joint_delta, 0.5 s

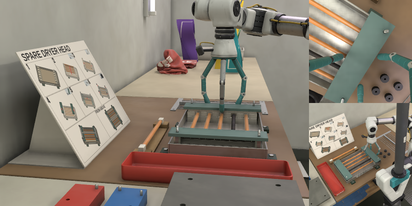R joints 103 45 -85 113 -83 96 -23, 450 -114 49, 0 0 -100, 3 -100 0, 90, tips 0 -52 199, 44 26 200, -44 26 200. Torso joints 252. Camera 368 1149 325, 22 -95 -21, -97 -23 0

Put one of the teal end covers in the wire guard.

R500500500500500500500474t500514499i485491498m515492498
